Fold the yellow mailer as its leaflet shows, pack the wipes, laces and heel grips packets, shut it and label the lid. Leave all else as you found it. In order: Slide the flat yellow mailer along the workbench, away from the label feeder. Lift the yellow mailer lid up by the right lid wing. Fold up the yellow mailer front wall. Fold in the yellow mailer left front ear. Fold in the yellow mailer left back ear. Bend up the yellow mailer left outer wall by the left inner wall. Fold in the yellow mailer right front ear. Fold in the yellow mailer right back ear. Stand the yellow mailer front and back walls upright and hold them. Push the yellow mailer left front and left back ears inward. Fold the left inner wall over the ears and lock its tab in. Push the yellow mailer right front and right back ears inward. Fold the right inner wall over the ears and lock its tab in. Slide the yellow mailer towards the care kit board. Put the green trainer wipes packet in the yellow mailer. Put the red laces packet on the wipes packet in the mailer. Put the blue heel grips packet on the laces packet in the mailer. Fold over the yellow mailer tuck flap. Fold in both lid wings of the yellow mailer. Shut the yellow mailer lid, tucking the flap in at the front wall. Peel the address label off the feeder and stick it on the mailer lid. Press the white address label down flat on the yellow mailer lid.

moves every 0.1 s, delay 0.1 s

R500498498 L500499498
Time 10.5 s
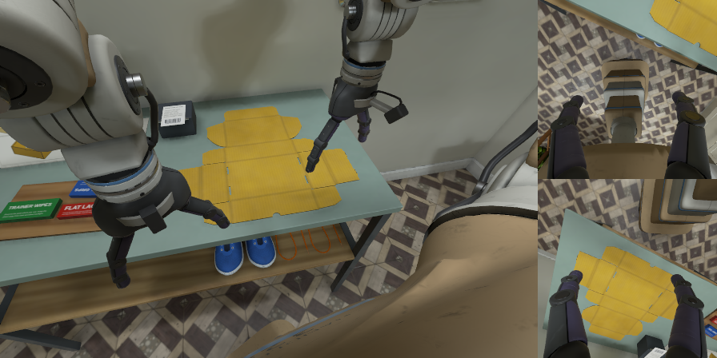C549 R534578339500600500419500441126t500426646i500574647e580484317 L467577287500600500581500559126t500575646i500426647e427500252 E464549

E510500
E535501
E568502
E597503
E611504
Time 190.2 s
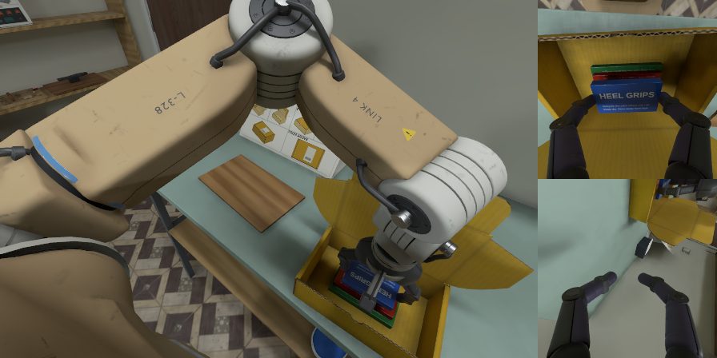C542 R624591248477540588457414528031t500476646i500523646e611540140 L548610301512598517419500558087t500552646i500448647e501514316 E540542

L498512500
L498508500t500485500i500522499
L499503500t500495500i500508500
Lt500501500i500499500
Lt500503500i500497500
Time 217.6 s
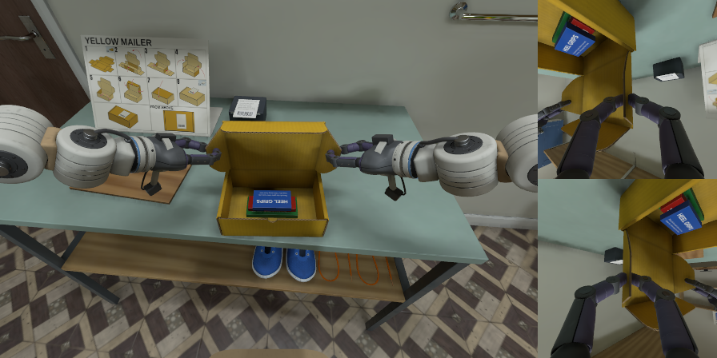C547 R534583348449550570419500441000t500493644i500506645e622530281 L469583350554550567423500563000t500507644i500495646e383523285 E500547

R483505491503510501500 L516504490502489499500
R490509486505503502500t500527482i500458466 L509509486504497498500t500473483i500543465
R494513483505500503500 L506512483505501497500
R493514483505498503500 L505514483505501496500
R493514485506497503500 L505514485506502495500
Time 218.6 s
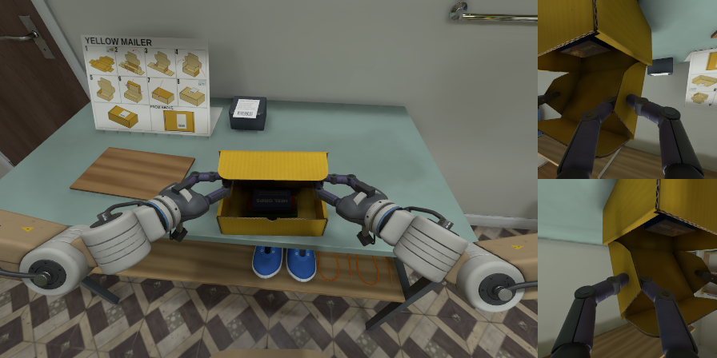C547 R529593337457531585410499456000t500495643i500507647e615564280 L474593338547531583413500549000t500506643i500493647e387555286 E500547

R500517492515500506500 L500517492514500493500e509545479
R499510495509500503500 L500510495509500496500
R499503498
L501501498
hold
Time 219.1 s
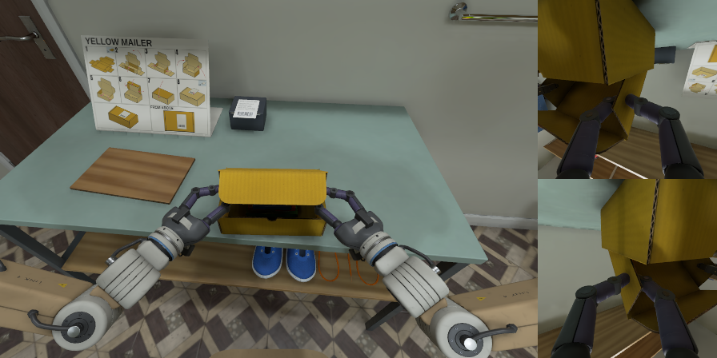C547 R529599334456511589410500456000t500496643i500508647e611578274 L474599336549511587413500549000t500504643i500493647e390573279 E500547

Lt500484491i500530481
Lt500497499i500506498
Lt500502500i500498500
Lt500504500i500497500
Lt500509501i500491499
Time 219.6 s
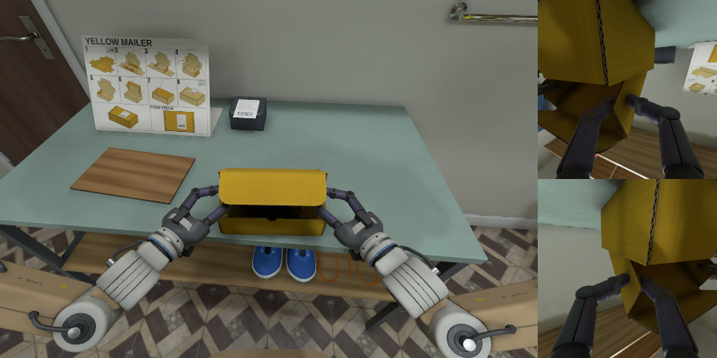C547 R529599334456510589410500456000t500496643i500508647e611578274 L474599336549511587413500549000t500506643i500491648e390574279 E500547

Lt500513502i500489499
Lt500515502i500492499
Rt500525484i500456464 Lt500512502i500497499
Lt500501501
Lt500496501
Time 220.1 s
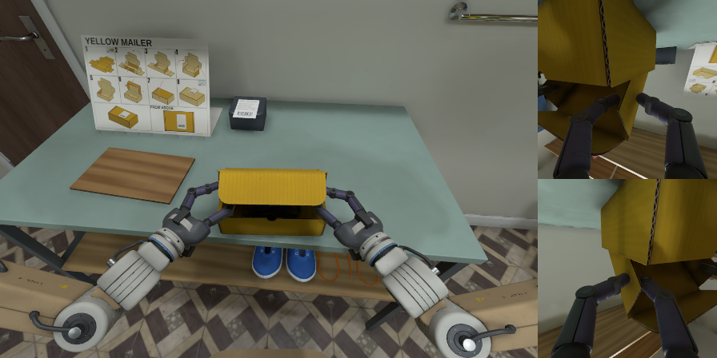C547 R529599334456510589410500456000t500496643i500508647e611578274 L474600335549511587413500549025t500523645i500481647e390574279 E500547

hold
hold
hold
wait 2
L500499500
hold
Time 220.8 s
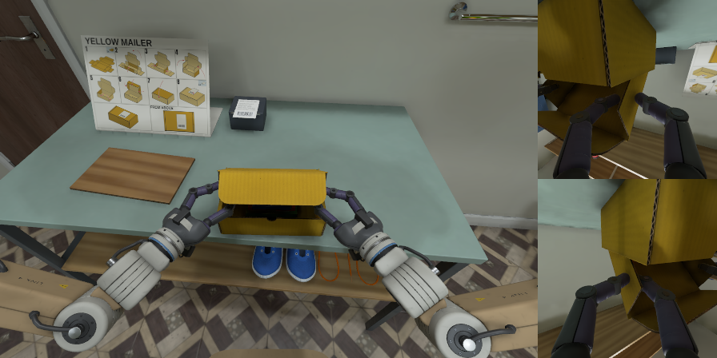C547 R529599334456510589410500456000t500496643i500508647e611578274 L474600336549511587413500549020t500519646i500482646e390574279 E500547

hold
L499498499
hold
L499499497
L497500482e494512486
L491501463t500501500i500499501e487524467
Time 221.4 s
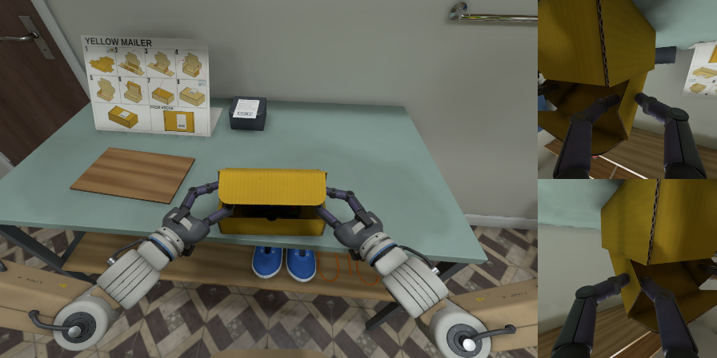C547 R529599334456510589410500456000t500496643i500508647e611578274 L474599336549511587413500549020t500519646i500482646e390574279 E500547

L476497464e473514457
L461492476t500502500i500498500e461490462
Ri500456463 L466487490493501494500
L482483499483501487500t500502500i500498500
L493481503477501484500
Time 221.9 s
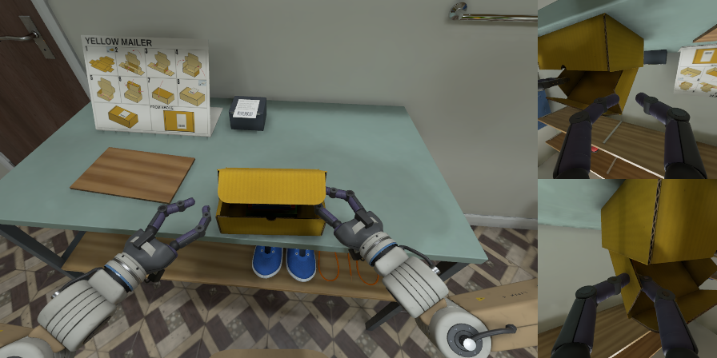C547 R529599335456510589410500456000t500496643i500508647e611578274 L461597323550513586413505549023t500521646i500480647e375573262 E500547

L495480504475502483500t500502500i500498500
L494480503475502483500
L493481503475502484500t500502500i500498500
L493481503475502483500
L492483504474502483500t500502500i500498500
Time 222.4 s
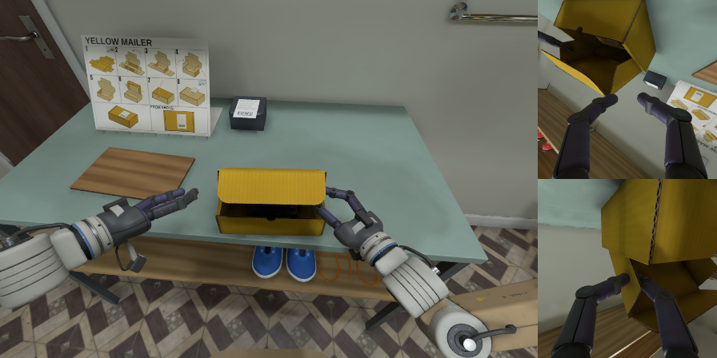C547 R529599334456510589410500456000t500496643i500508647e611578274 L458587324559532574423551539028t500523646i500478647e364548260 E500547

L492483504474502484500
L492482504474502485500t500502500i500498500
L493481504474502484500i500498500
L494481504474502483500t500502500i500497500
L495483504474501484500i500498500e501490503
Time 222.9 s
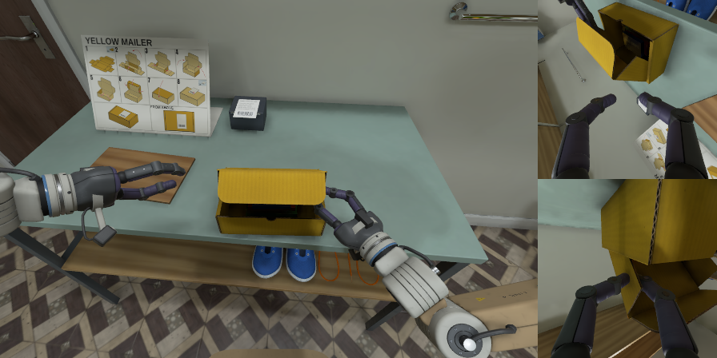C547 R529599334456510589410500456000t500496643i500508647e611578274 L454579326572542555445583508033t500525646i500476647e360536254 E500547

L498484504474499486500t500502500i500497500e503490508
L506489503474495491500i500498500e506489515
L514494502474492497500t500503500i500497500e512486524
L519496502472490500500
L520497502472489501500t500503500i500497500
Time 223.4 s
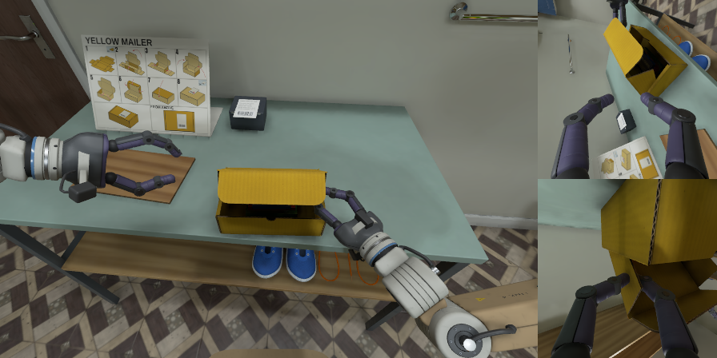C547 R529599334456510589410500456000t500496643i500508647e611578274 L456573328579549538465586464039t500528646i500472647e363530259 E500547

L519498502473489502500
L519498502473489502500t500503500i500497500
L520498502472489501500
L519498502472489501500t500503500i500497500e528484528
L519498502472489501500e529485526
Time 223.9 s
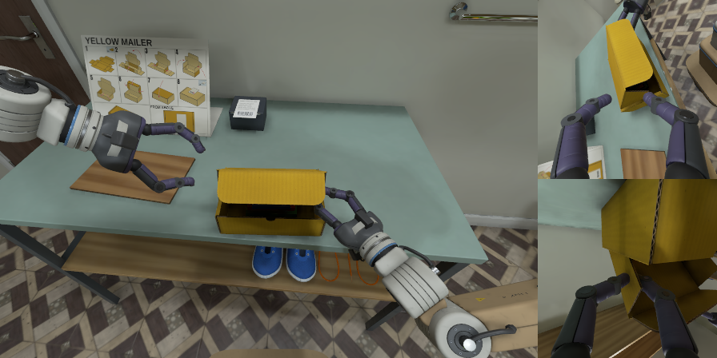C547 R529599334456510589410500456000t500496643i500508647e611578274 L465573329571567523475554420047t500532646i500469647e374522275 E500547

Rt500524485 L519498502472489502500t500503500i500497500
L519499502473489502500
L520499502473489501500t500503500i500497500
L528506504480492501500t500503500i500497500
L539513506490496500500t500503500i500497500
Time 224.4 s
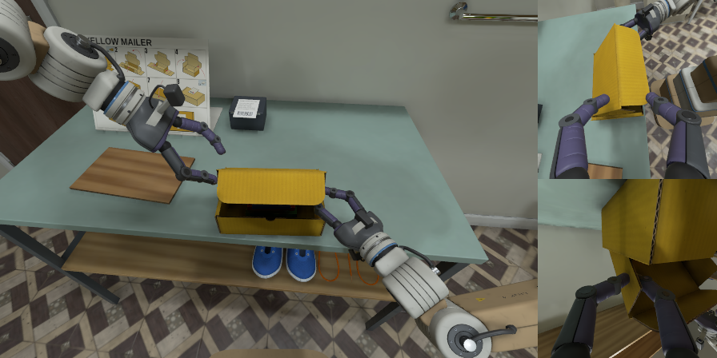C547 R529599334456510589410500456000t500496643i500508647e611578273 L475573330567574499493506400053t500536646i500466647e389517288 E500547

L543518507496498500500i500497500
L539519506t500500499i500499500
L525518503
L510516501
L501510499t500500501
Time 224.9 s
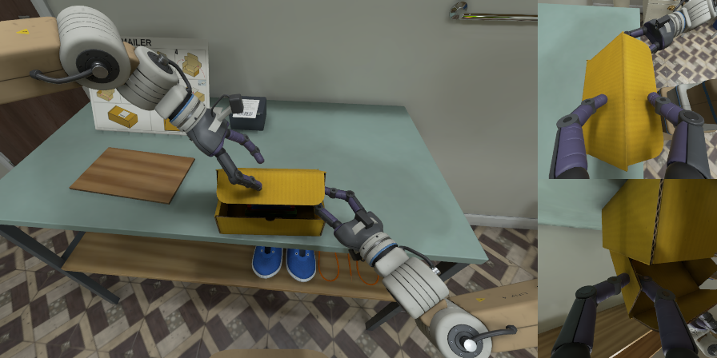C547 R529599334456510589410500456000t500496643i500508647e610578273 L494582333566575494497495400058t500538646i500463647e406522298 E500547

L498503499t500500501
hold
Ri500456462 L499500499501500500500
hold
hold
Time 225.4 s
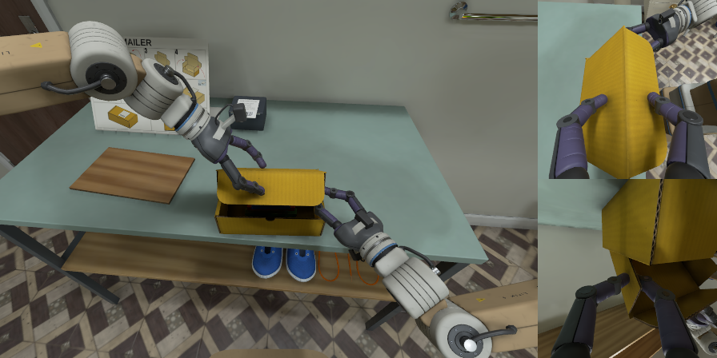C547 R529599334456510589410500456000t500496643i500508647e611578273 L495585333567574495497496400058t500538646i500463647e406524298 E500547

Rt500521488i500460469
Rt500509496i500481490
Rt500499500i500501500
Rt500497500i500502500
Rt500495500i500504500
Rt500488501i500510499
Rt500485502 Lt500500499
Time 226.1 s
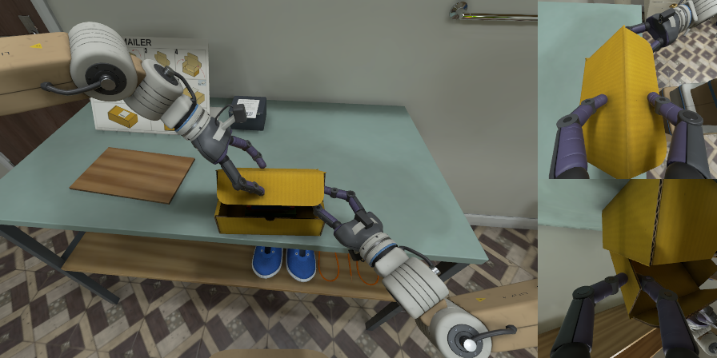C547 R529599334456511589410500456003t500492643i500511648e611578273 L495585333567574495497496400058t500538646i500463647e406524298 E500547

Rt500491502i500506499
Rt500498502
Rt500501501
Ri500499500
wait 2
Lt500500501
hold
R499499499
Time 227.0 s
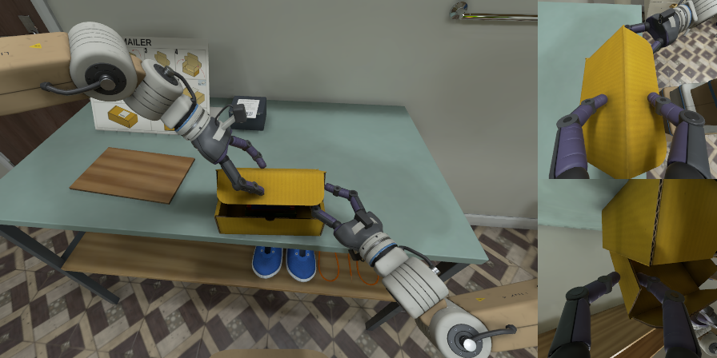C547 R529599334456510589410500456020t500481646i500518647e611578273 L495585333567574495497496400058t500538646i500463647e406524298 E500547

hold
hold
R503500477e506512481
R509500459500499500500t500499500i500501500e514520460
R525495462500499500500e530505455
R536491478500497499500e541477468
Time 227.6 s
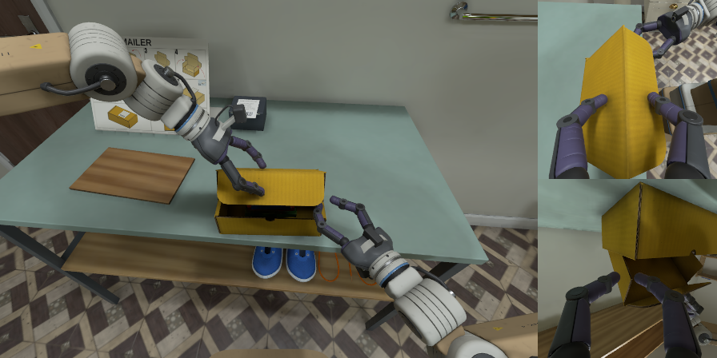C547 R532600324455511589411500455021t500481646i500518647e614582265 L495585333567574495497496400058t500538646i500463647e406524298 E500547

R527491494497489495500
R510494507494480490500
R503497512492476487500
R503498512491476485500i500501500
R503498511490476485500
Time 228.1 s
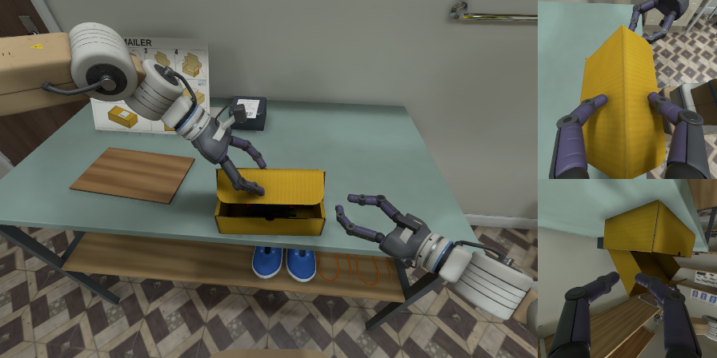C547 R540597324436526572427507432022t500480646i500519647e633559258 L495586333567574495497496400059t500538646i500463647e406524298 E500547

R502497513490476485500 Lt500500499
R502497514490476485500
R501497513490476485500
R500496513490476485500 Lt500499500
R499495514490476485500t500499500
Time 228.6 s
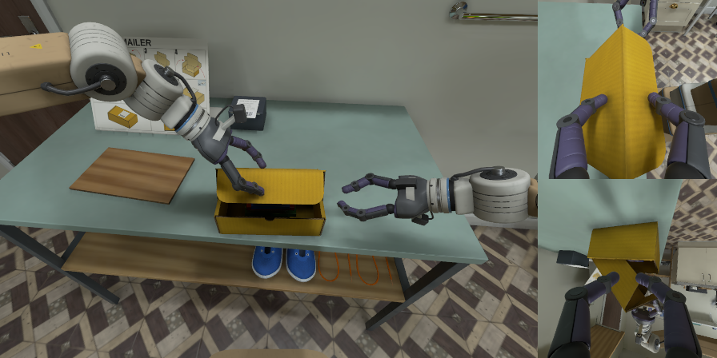C547 R541598330423553534465508407023t500480646i500520647e633542265 L495585333567575495497496400059t500538645i500463647e406524298 E500547

R498495514491478486500
R496496513493480488500
R488500516495487492500
R482504519
R487503512500499498500
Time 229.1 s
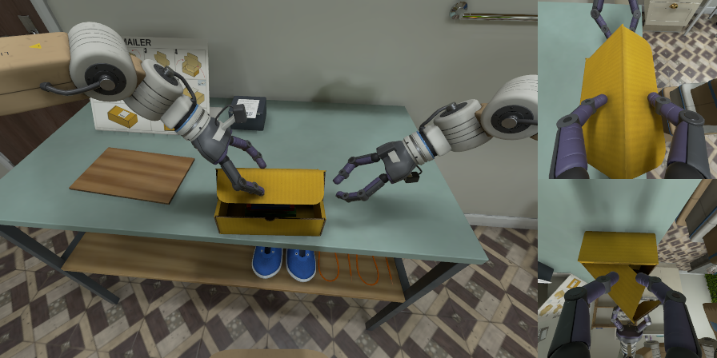C547 R538598337428570502497499400024t500479646i500520647e617532285 L495585333567574495497496400058t500538646i500463647e406524298 E500547

R495500503
L500498498t500499501
hold
R498499499
R494502498 L499499499
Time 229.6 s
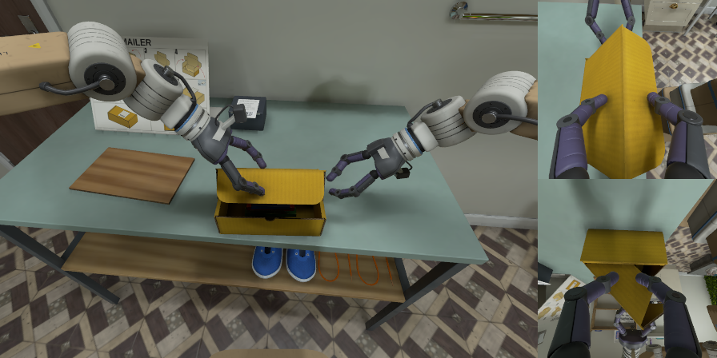C547 R536599339429570502497500400024t500479646i500520647e612532289 L495585333567574495497496400058t500537647i500463647e406524298 E500547

R490505497 L498499499
R489507497e493503506 L498498499501500500500
R490508497e493503506 L498498498
R494509498 Lt500500499
R497510498 L498499499501500499500i500501500
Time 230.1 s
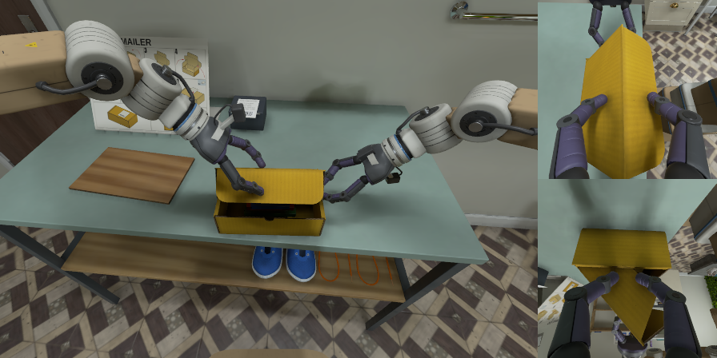C547 R532603339429571502497500400024t500479646i500520646e610534290 L494585333566575496497497400058t500537647i500463647e405524298 E500547

R499509499 L498499499
R500508498500501499500 L498499498501500500500
R500508498 L499502497504501500500t500493499i500509498
Rt500499501 L500506496509501500500i500509499
Rt500501500i500497500 L499508496514500499500i500509499
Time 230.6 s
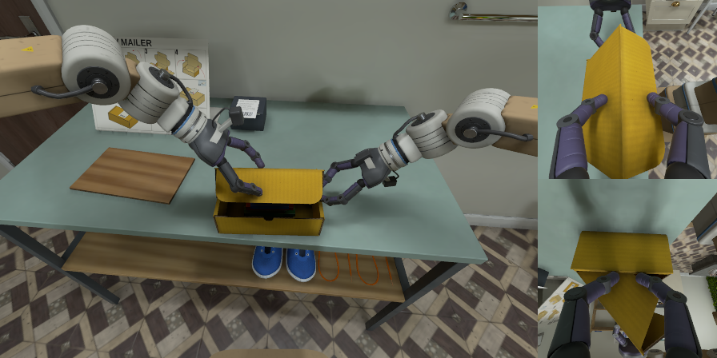C547 R531604339429570503497501400023t500480645i500520646e610535291 L494586333567574499496502400055t500536645i500464646e404525298 E500547

Rt500505499i500492498 L499508496517500499500t500495500i500509499
Rt500508497i500487496 L499510495518500500500t500497500
Ri500486496 L499511495518500500500i500509499
L499511496518500500500t500501500i500510499
L499511498518500500500
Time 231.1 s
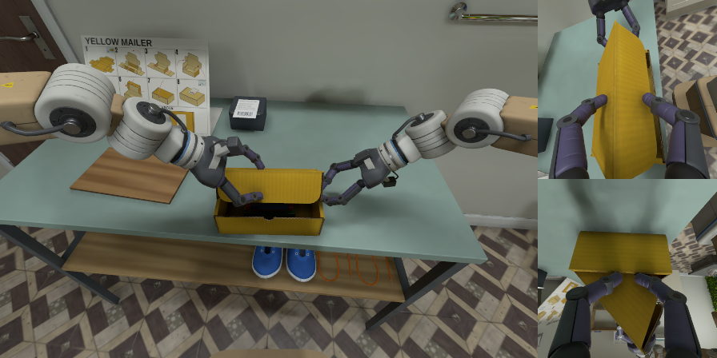C547 R531605339429570502497500400015t500486643i500518645e610535291 L494589333568569523497535406050t500530645i500463646e397529295 E500547

Rt500501500i500491498 L500511499517500500500i500513498
Rt500499501i500493499 L499512498517500500500t500499500i500514498
Rt500497502i500495500 L499513496514500500500t500497500i500515498
Rt500496502i500497500 L499516493511500500500i500517498
Rt500494502i500498500 L499518491506500501500t500497500i500521497
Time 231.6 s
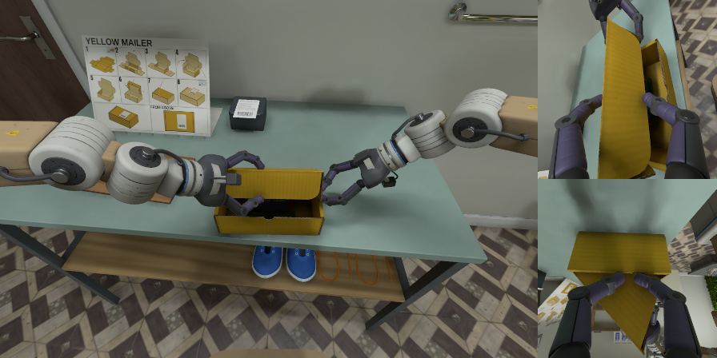C547 R531605339429570502497500400013t500488643i500517645e610536292 L494592333569558544498562422052t500529645i500460646e392537293 E500547

Ri500500501 L499518491t500496499i500523497
Rt500493502i500500501 L499518491492501502500t500495499i500528497
R502506500i500500501 L499517491485501502500i500533496e505494504
R505501500t500496502i500497501 L499514491481501502500t500496499i500538496e507490505
R508495500t500499501i500493499 L498513491479500503500t500497499i500541496e509488506
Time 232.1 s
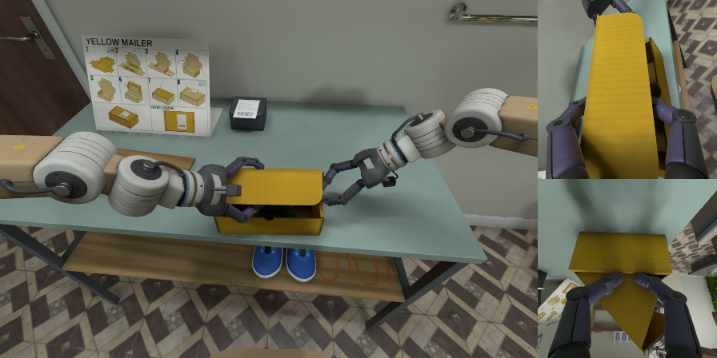C547 R531605340429570502497500400017t500485643i500519645e610536292 L494596331569559541499559419062t500524644i500445645e392540293 E500547

R512490499t500503499i500490497 L498513490478500503500t500497499i500544496
R516486499t500496502i500501500 L499513489478501503500t500497499i500545495
R513484497t500495502i500506502 L500506493482500502500t500492498i500541494
R513486498 L500509493484501502500t500489498i500544494
R513488499 L500513494488501502500i500547493
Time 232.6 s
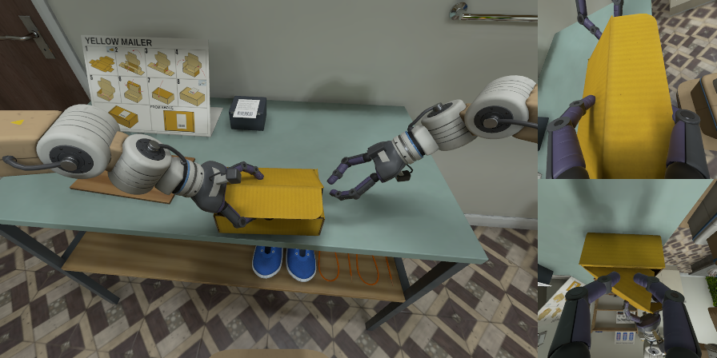C547 R537599339430571503496500400021t500480646i500518646e613532289 L494598327568569525498535406065t500527643i500446645e394535294 E500547

R513488500 L500515494491501502500i500550492
R512488499 L499515493493501502500t500488498i500553490
R511488498 L499514493t500488497i500546490
R506492498 L500510495495500501500t500487496i500527491
R502496498 L500508495t500489498i500515497
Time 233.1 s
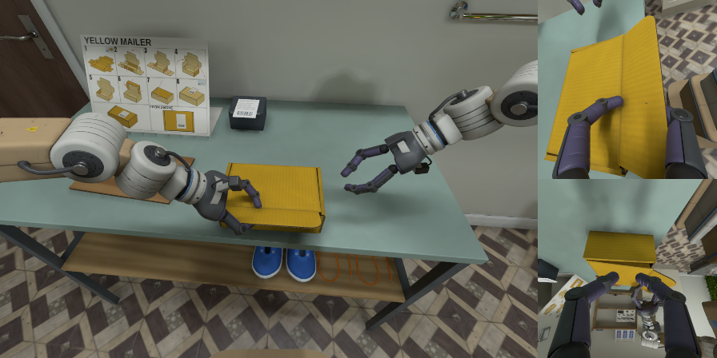C547 R544594338430571503496500400023t500480646i500520646e617529285 L493604324568571518497527404012t500516641i500487640e395537294 E500547

L499507496t500496501i500507500
L499507497t500500502i500503501
L499508497t500503502i500499502
L499510497t500504502i500497503
L499512497t500505502i500495503
